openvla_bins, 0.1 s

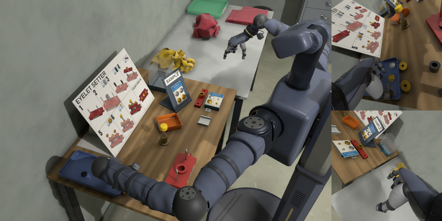R 364 -285 1633, 0 74 67, -100 0 0, 58, tips 15 -3 124, 15 96 125, 6 44 74, -10 41 66, -21 39 59. L -186 261 1161, 1 77 64, 6 64 -77, 18, tips 17 -23 106, 17 -69 108, 6 -44 74, -10 -40 66, -21 -39 60. Base. Camera 1004, 0 -75 -67

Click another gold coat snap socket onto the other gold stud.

128 128 128 128 128 128 152 128 128 128 128 128 128 128 128 128 128 128 128 128 128 128 127 129 131 130 129 130 39 128 127 128 128 128 128 128 128 128 128 128 128 128 128 128 128 128 128
